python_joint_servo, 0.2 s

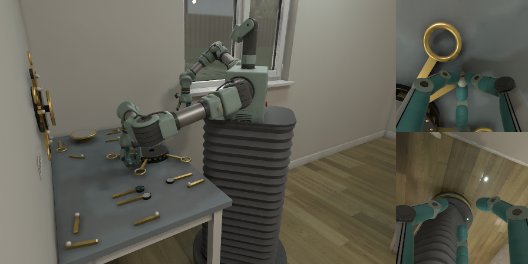R joints -51 131 20 107 -88 56 -13, 444 -384 923, 0 0 -100, -83 -56 0, 48, tips 0 -32 146, 28 16 146, -27 16 146. L joints 70 46 -77 101 -146 116 88, 498 278 876, 1 9 -100, 26 96 9, 9, tips 0 13 145, 10 -6 146, -11 -6 146. Torso joints 379. Base. Camera -54 1166 1404, 24 -91 -35, -97 -26 1
right.servo_j([-0.884, 2.286, 0.348, 1.875, -1.528, 0.986, -0.229])
right.gripper.move(0.048)
right.move_thumb(0.000, -0.032, 0.146)
right.move_index(0.028, 0.016, 0.146)
right.move_middle(-0.027, 0.016, 0.146)
left.servo_j([1.226, 0.805, -1.350, 1.754, -2.551, 2.029, 1.544])
left.gripper.move(0.009)
left.move_thumb(0.000, 0.013, 0.145)
left.move_index(0.010, -0.006, 0.146)
left.move_middle(-0.011, -0.006, 0.146)
torso.move(0.379)
base.move(0.000, 0.000, 0.000)

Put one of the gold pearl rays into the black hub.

right.gripper.move(0.047)
right.move_index(0.027, 0.016, 0.145)
right.move_middle(-0.027, 0.016, 0.147)
left.servo_j([1.181, 0.826, -1.283, 1.764, -2.521, 1.987, 1.595])
left.gripper.move(0.000)
left.move_thumb(0.000, 0.000, 0.138)
left.move_index(-0.008, 0.005, 0.134)
left.move_middle(0.008, 0.002, 0.135)
